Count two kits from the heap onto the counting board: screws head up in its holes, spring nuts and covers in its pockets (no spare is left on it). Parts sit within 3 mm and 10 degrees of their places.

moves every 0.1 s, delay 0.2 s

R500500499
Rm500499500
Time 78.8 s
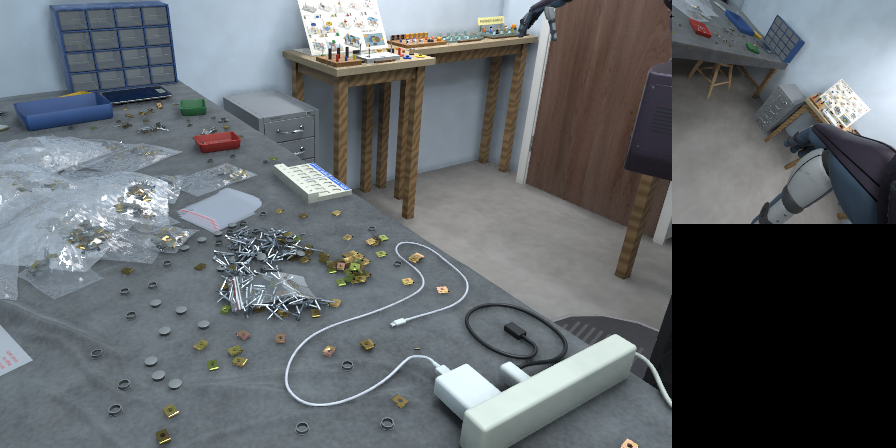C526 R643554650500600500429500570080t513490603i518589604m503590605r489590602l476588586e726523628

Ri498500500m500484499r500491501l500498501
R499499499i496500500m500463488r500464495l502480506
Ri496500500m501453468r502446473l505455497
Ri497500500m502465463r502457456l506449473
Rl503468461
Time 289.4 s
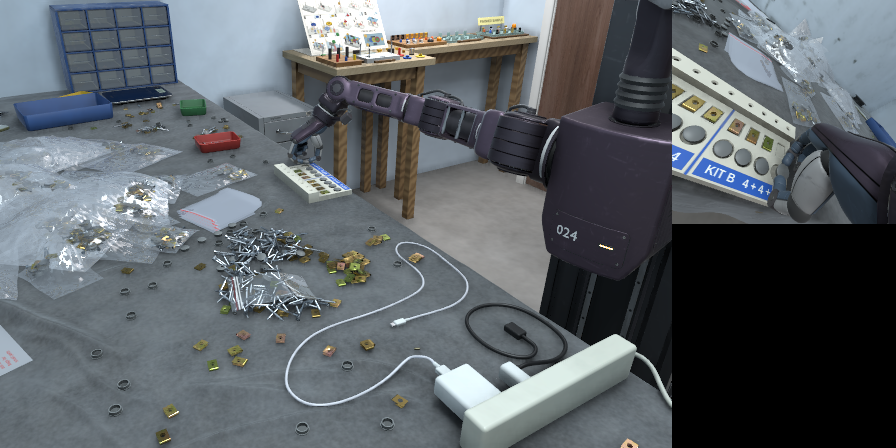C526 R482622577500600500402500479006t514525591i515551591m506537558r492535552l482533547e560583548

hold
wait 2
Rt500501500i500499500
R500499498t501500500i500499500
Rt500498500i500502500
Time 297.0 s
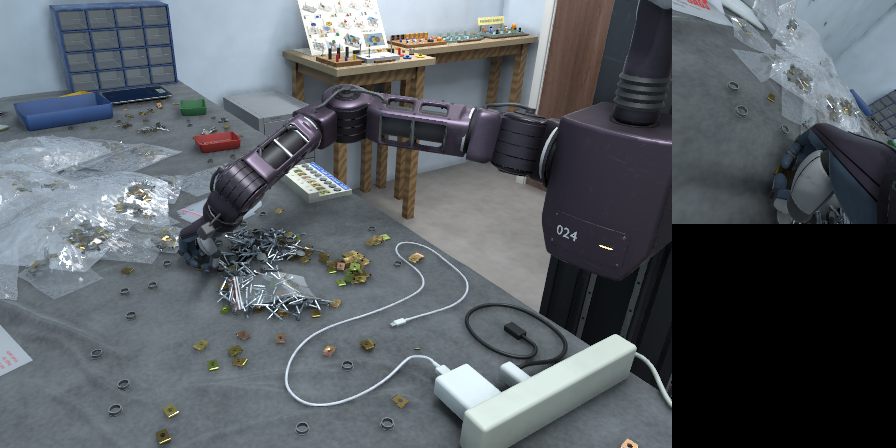C526 R440626460500600500415500553003t515526590i516548591m506537560r492534553l482533548e505566497

Rm500500497r500500498l500500498
Rr500500498l500501498
R500499500
R500495500t500503499i500497499m500501498r500501498
R501490500500499501500t500502499m500500499
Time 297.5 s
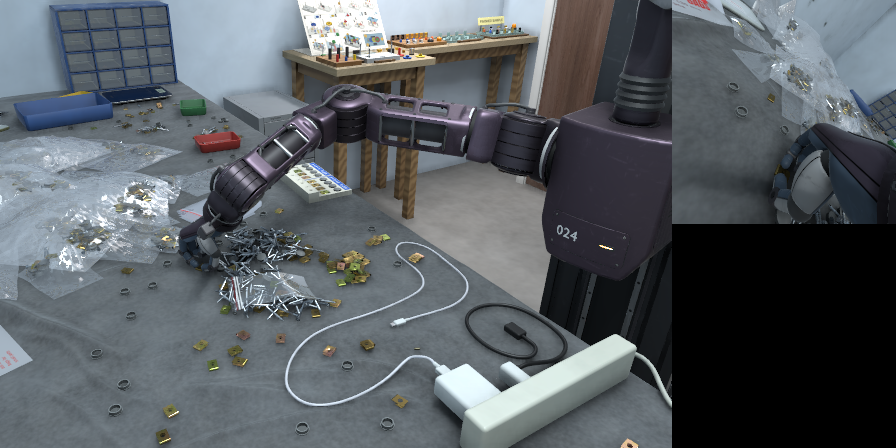C526 R440626460500600500415500553003t514527590i515548591m506537556r492534550l482534545e505566497

R501483502r500501500
R501476505500498501500i500498498m500500501l500500501
R501471515500497500500e507488516
R502469526500496500500m500500502r500500501e511488525
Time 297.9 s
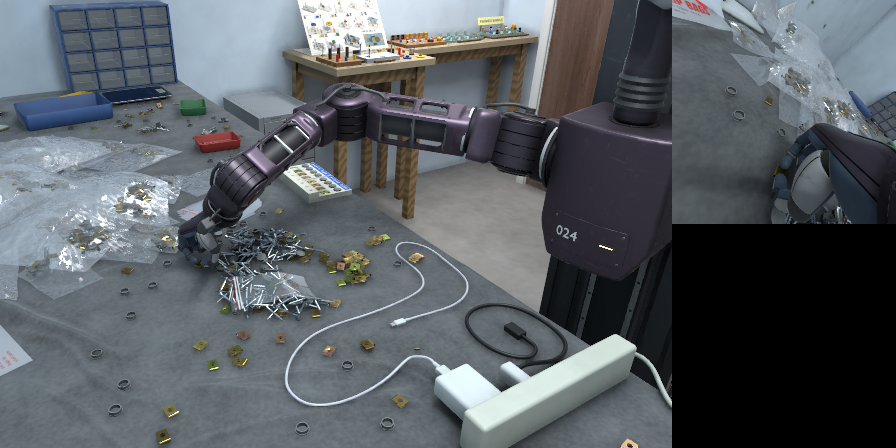C526 R440620460499600500414499552003t514526590i515547592m506537555r492535550l482534545e506565499

R503475539500494500500i500498499
R503484547500493500500
R504492553500492500500l501499501
R506497555500493500500r500500501
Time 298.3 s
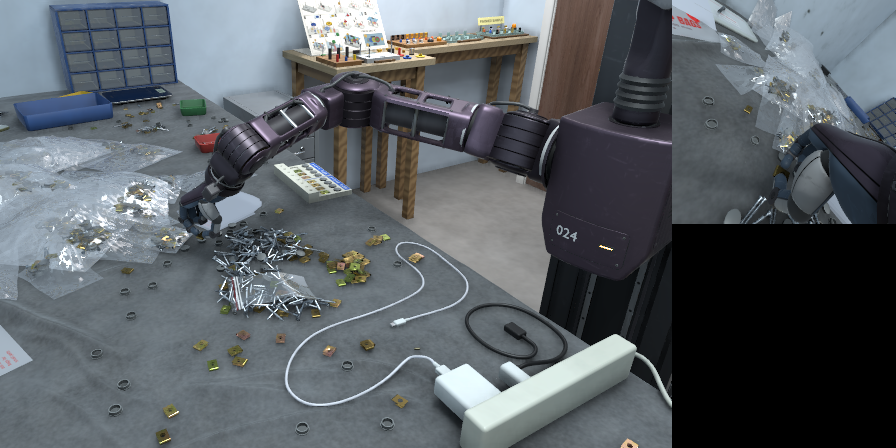C526 R441611473499600500411499545003t514526590i515547591m506537557r492535550l482534546e511563511

R508499556500495500500
R509499556500497500500
R510499556
R512500555
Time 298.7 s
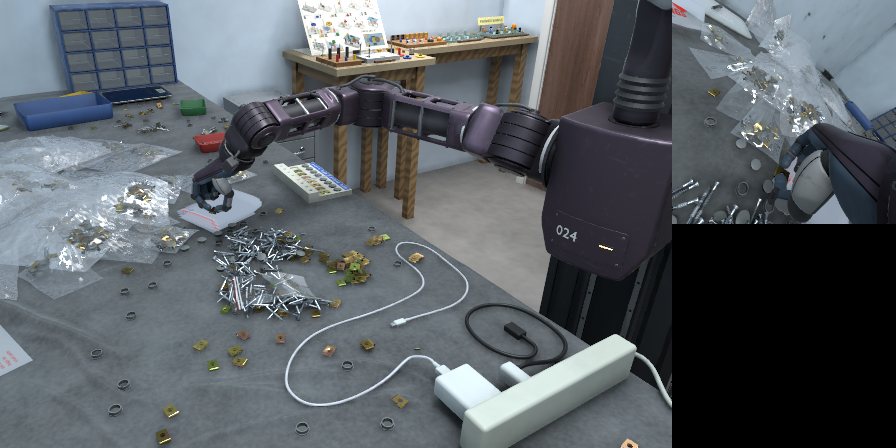C526 R443610495499600499408500539003t514526590i515548591m506537557r492535551l482533547e521570526

R513500554500503500500
R514500553500505500500
R516500554501507500500e525510519
R518500554501508500500e524502518
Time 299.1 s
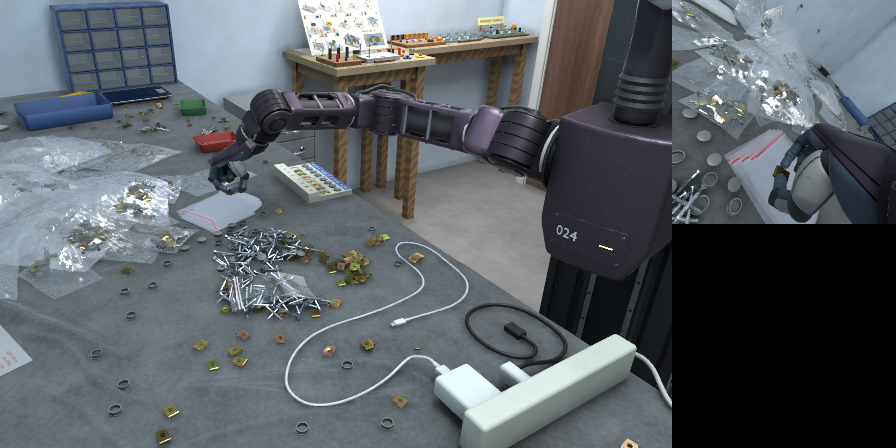C526 R448610515499600499409500541003t514526590i515548591m506537557r492535551l482533547e531578535

R519499553501510500500e524495517
R520499553500511500500e524492516
R521499552500513500500e525488515
R523500551500515500500
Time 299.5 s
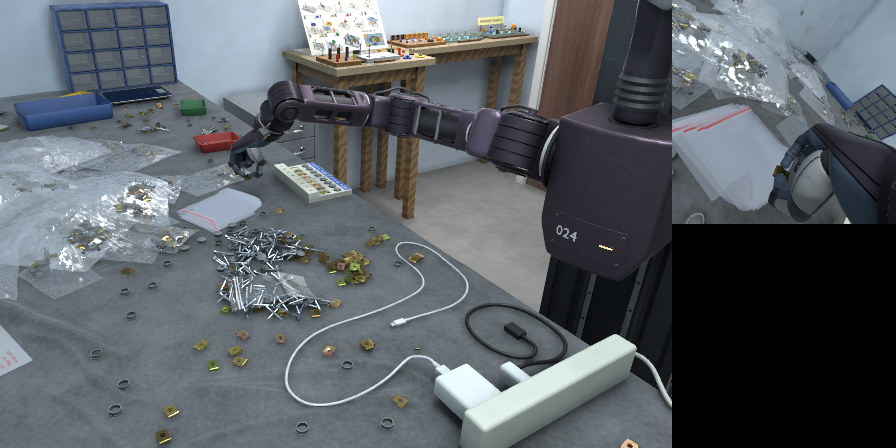C526 R455610536499600500414500551003t514526590i515547591m506537557r492535551l482533547e541577541

R525499551501518500500
R526500550501519500500
R526501549501520499500
R526503545500521500500
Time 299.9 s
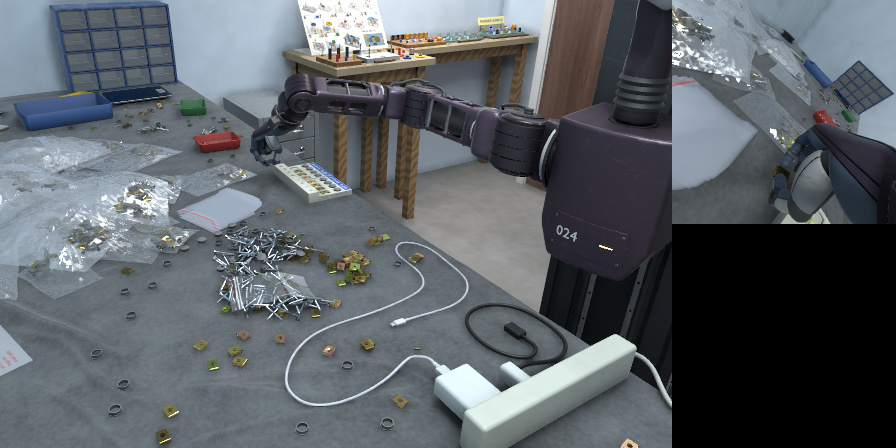C526 R465610556499600500427500569003t514526590i515548591m506537557r492535551l482533547e550575546

R523508538500520500500
R519513530501518500500
R512516520501514500500
R508517511500510500500
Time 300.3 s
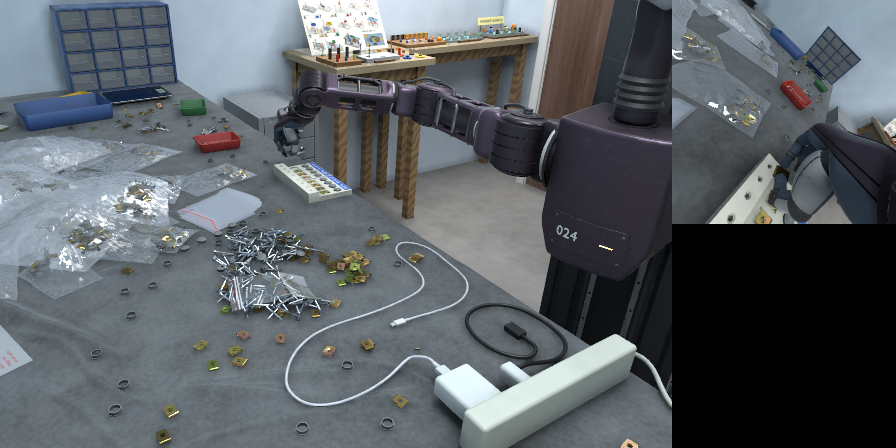C526 R473612570499600500445500584003t514526590i515548591m506537557r492535551l482533547e555575547

R504515504500505500500
R502511500
R500506499
hold
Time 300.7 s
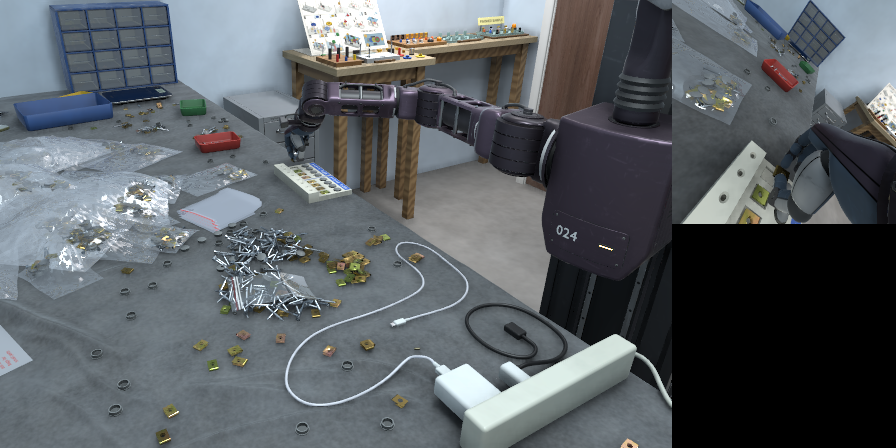C526 R476619574499600500455500589003t514526590i515548591m506537557r492535551l482533547e556576547

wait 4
R500500498
Re495468498
R499500498
hold
hold
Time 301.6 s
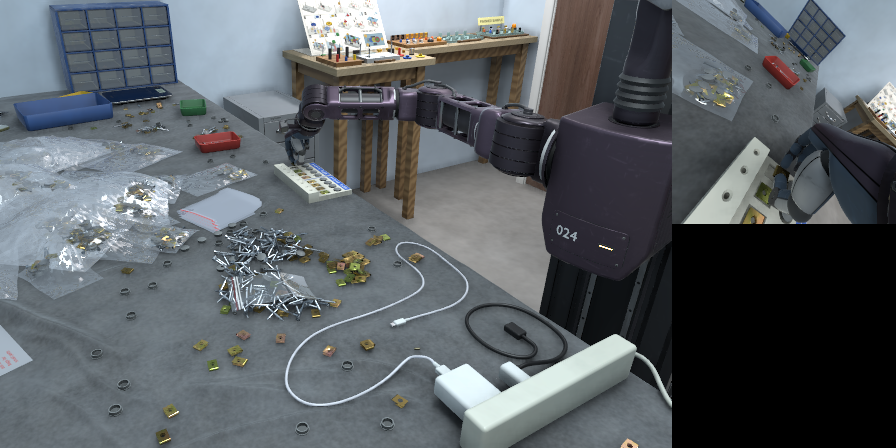C526 R476620574499600500455500589003t514526590i515548591m506537557r492535551l482533547e556576547

R501499499500501500500
R501501499
R500504498
R500506498500500499500e497496499
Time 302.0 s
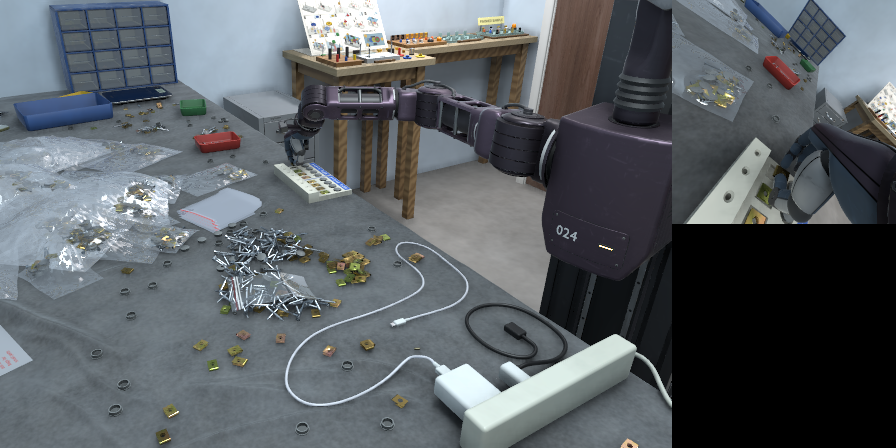C526 R476620574499600500456500590003t514526590i515548591m506537557r492535551l482533547e556576547

R500506498e497493500
R500505499501501499500e497492499
hold
Ri500499500m500500501
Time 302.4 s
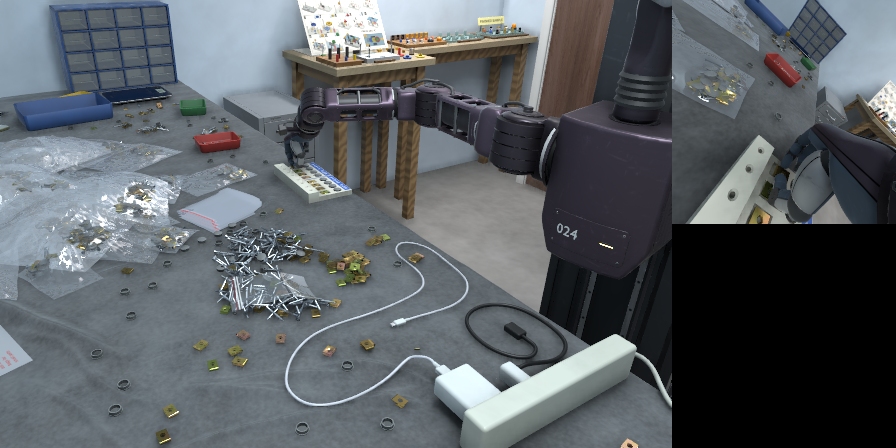C526 R476622574500600500456500590003t514526590i515548591m506537557r492535551l482533547e555574547

hold
hold
R499500498
R498500498
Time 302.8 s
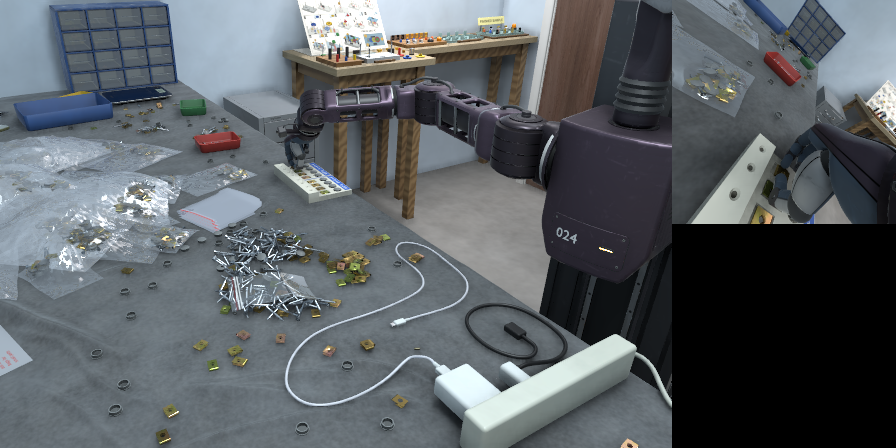C526 R476622574500600500457500590003t514527590i515548591m506537558r492535551l482533547e555574547

R498500498e497496499
hold
Ri500497499
hold
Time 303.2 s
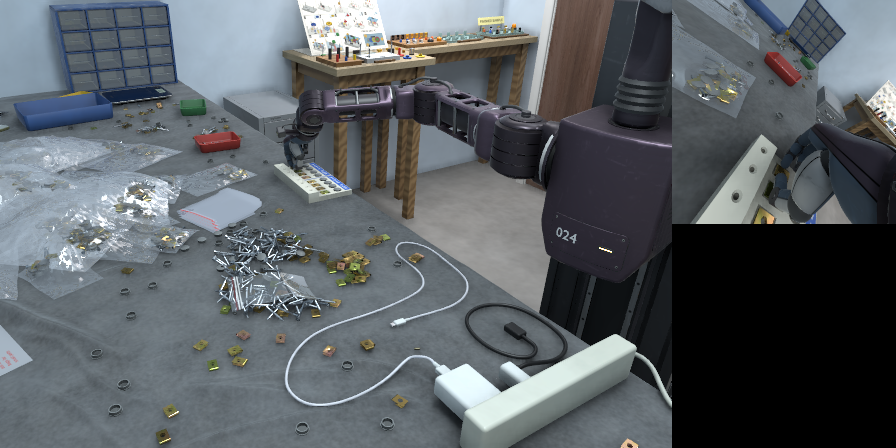C526 R475623573501600501457500590003t514527590i515548592m506537558r492535551l482533547e554573547

hold
Rt500501500i500499499
R500499498t500501500i500501500
Rt500498500i500502500e499497500
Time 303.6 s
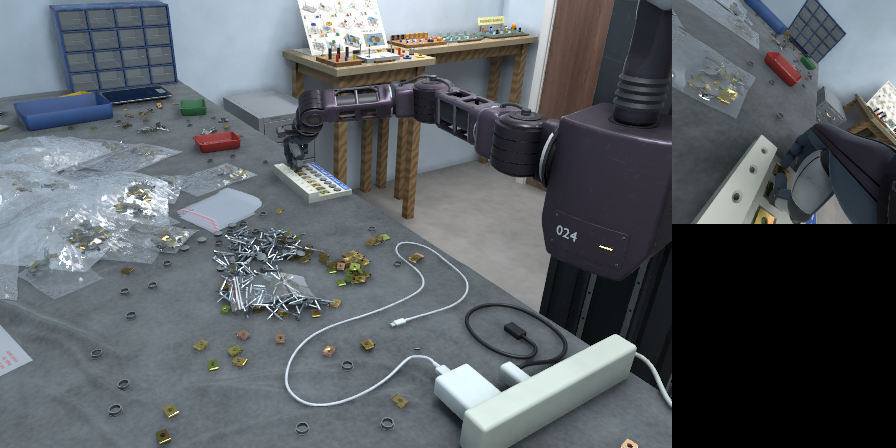C526 R475622573501600500457500590003t514527590i515548592m506537558r492535551l482533547e554573547

Rt500495500i500504500
Rt500497500i499505500m500500501r500500501l500500501
Rm500500503r500500502
Rr500499503l500500501
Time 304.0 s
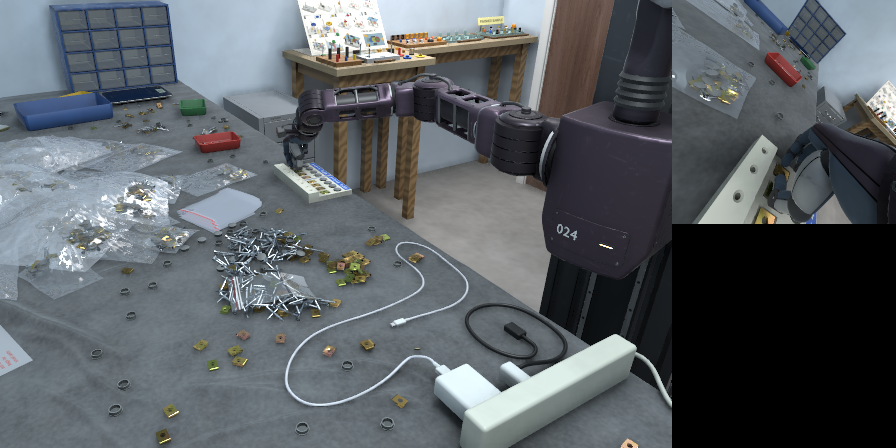C526 R475622573500600500457500590008t514524590i515552592m506537558r492535552l482533547e554572547

Rl500500501
Rm500500501l500500501
R500498499l500500501
R500495499m499500501r500500501l500500501
R500491499500499500500l500500501
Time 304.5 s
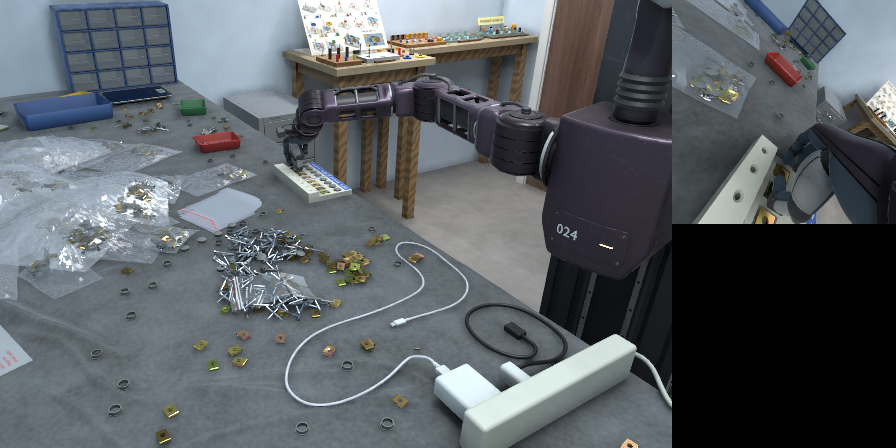C526 R475622573500600500457500590008t514524590i515554592m506537561r492534555l482533548e554572547

R501486499500495500500l500500501e503485500
R500483499500489500500m500500501e506481501
R500482499500484500500e509486502
R500484499500482500500e511497503
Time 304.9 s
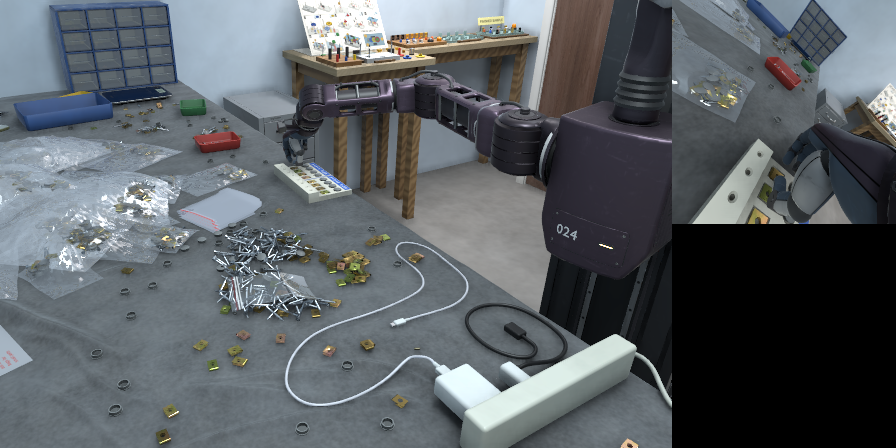C526 R475617573501600500449500586008t514524590i514554592m505537562r492534555l482533550e555568547

R500487500500481500500
R500490499500481500500
R499493499500484501500
R500496499
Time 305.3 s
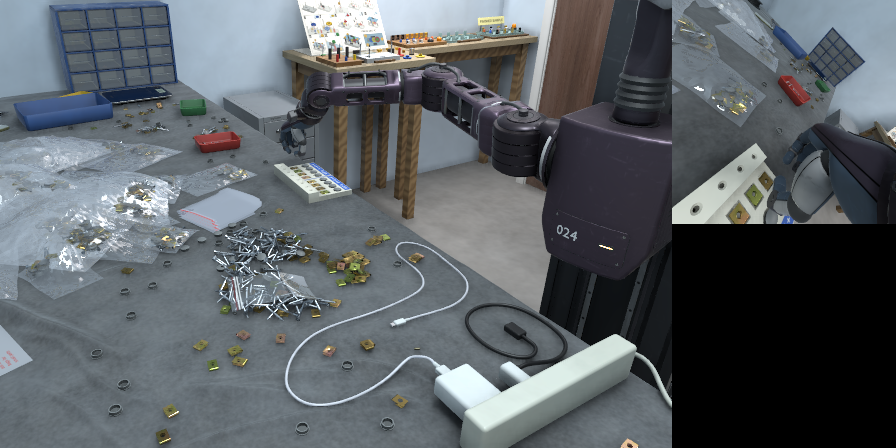C526 R475613573501600501429500571008t514524590i514554592m505537562r492534555l482533550e559567548

hold
hold
hold
R499499493500492499500t500501500i500498499
R498499486499484499500t501502500i501497499m500500498r500500499l500500499
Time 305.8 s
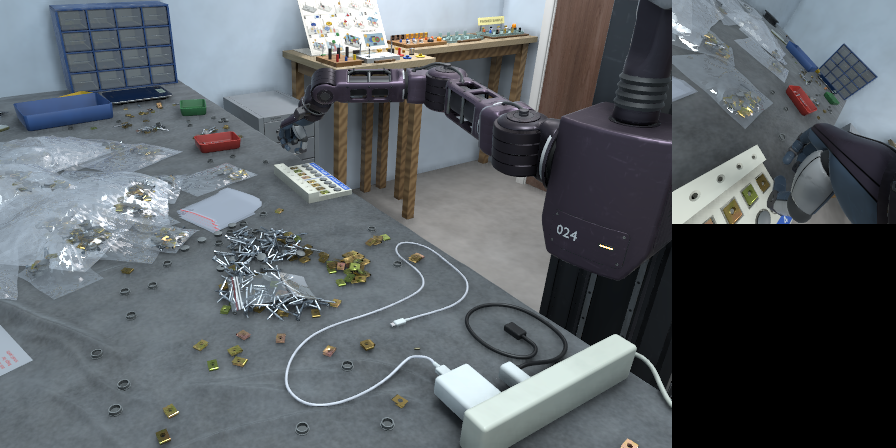C526 R475612573500600500426500567008t514524590i514554592m505537562r492534555l482533550e560567549

R498499479499479500500t500501500i500498499m501500500r499500500l500500501
R498500473500479500500t500501500i500498499m500500499r500500499l500500499
R497500466500479500500t500503500i500498500m500500501r500500501l500500501
R496499459500479500500t500501500r500500499l501500500
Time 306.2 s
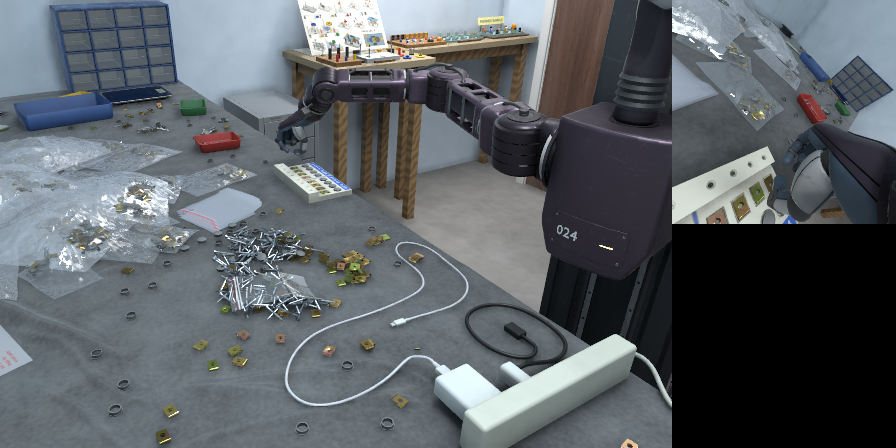C526 R474612567500600500413500549006t514526590i515552591m506536562r492534555l482533550e562568549

R495499455500479500500m500500499l501500499
R496499454500479500500m500500501r499500500l501500500
R496500454499478500500t500501500i500498500m500500499r500500499l500500499
R496500454499478500500t500501500i500499500m500500501r500500501l500500501
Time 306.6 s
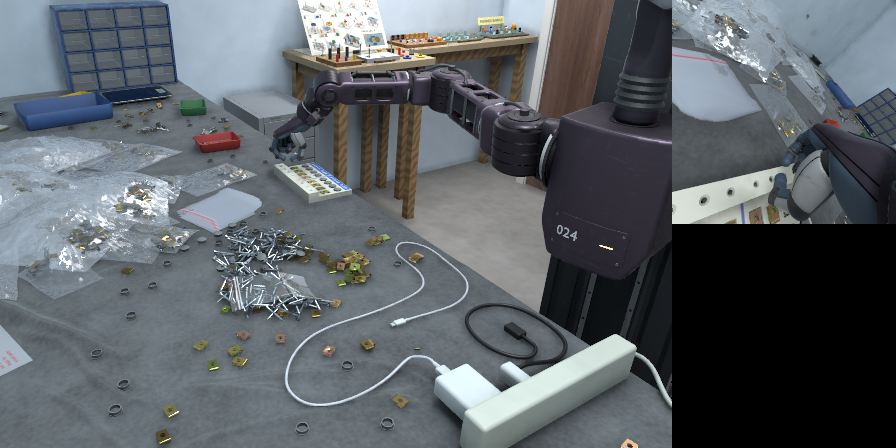C526 R473612553500600501403500526004t514527590i515551591m505536561r492534554l482533549e562568549

R495500454500479500500t500502500i500498500m500500499r500500499l500500499
R495500455500479500500t500501500i500501500m500500501r500500501l500500501e488506497
R496499454500479500500e485507496
R496499454499479499500
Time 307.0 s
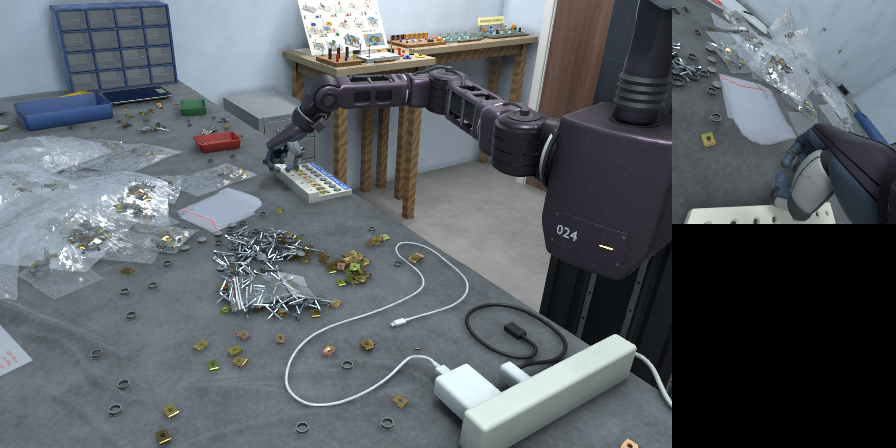C526 R470612534500600501400500495002t514528590i515549591m505536561r492534554l482533549e559569548

R496499454500479500500
R496500454500479500500
R496500454500479500500
R496500454499479500500
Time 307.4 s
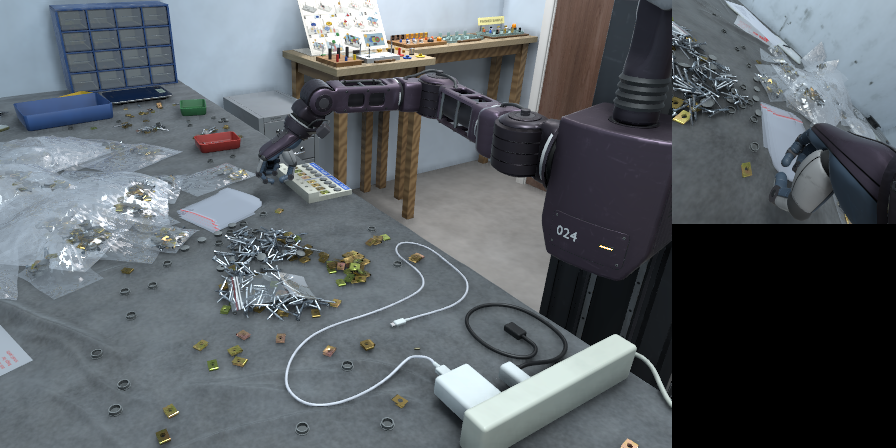C526 R468612517500600501406500467002t514528590i515551591m505536562r492534555l482533550e553571547

R496500454499479500500
R496499454500479500500
R496499455500479500500
R497499458500479500500
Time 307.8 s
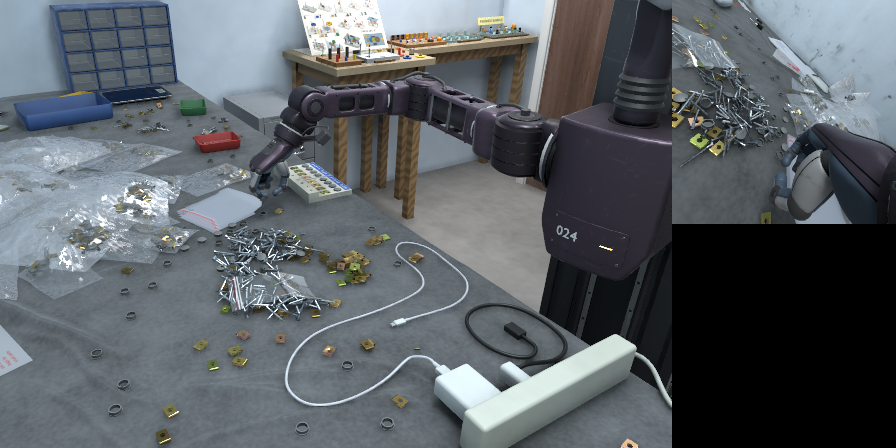C526 R467612502500600500416500445002t514528590i515551591m505536562r492534555l482533550e544571543

R498500463500479500500
R498500469500479500500
R498499475499478500500
R498499480499479500500
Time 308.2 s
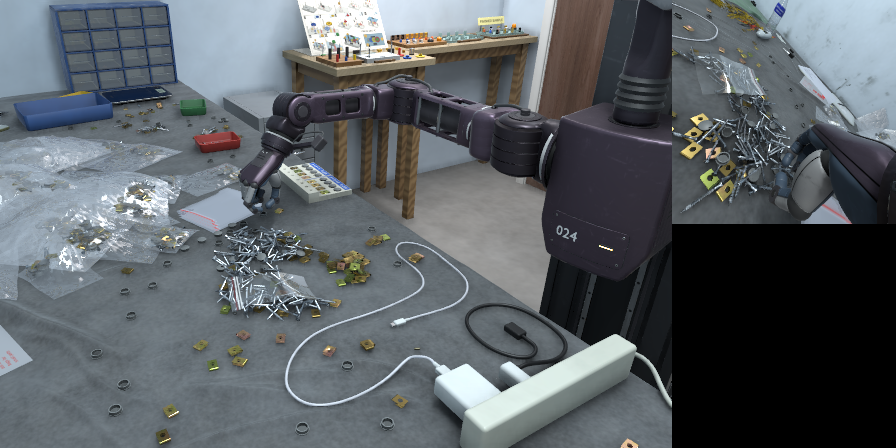C526 R465612487500600501435501424002t514528590i515551591m505536562r492534555l482533550e535572538

R499499484500479500500
R500500487500480500500
R500500492500486500500
hold
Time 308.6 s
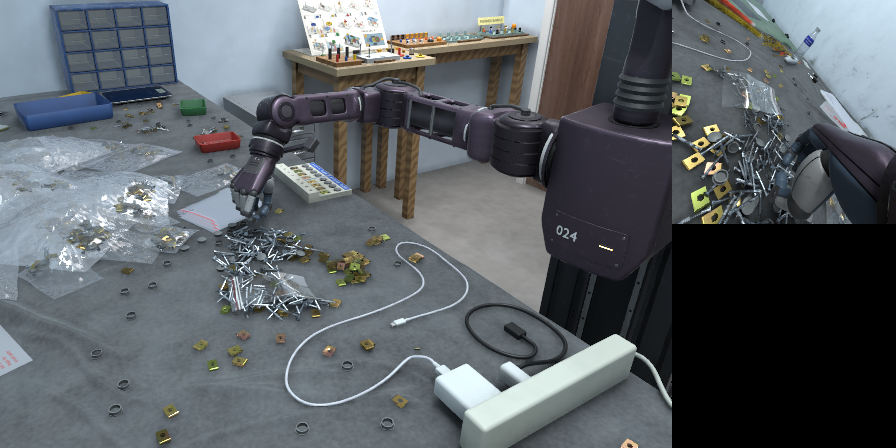C526 R464612479500600500461500408002t514528590i515551591m505536562r492534555l482533550e529572533

hold
R501499500
hold
hold
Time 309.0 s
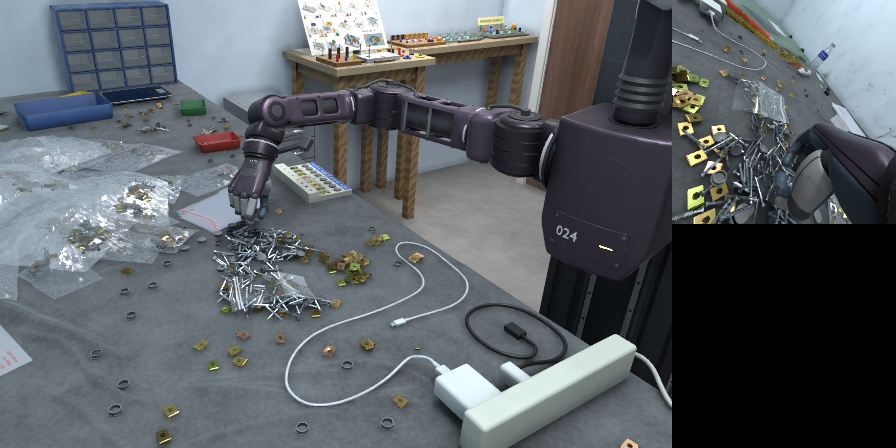C526 R464612479500600500466500406002t514528590i515551591m505536562r492534555l482533550e528572532

hold
R501500501
hold
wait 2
R496499498500508500500
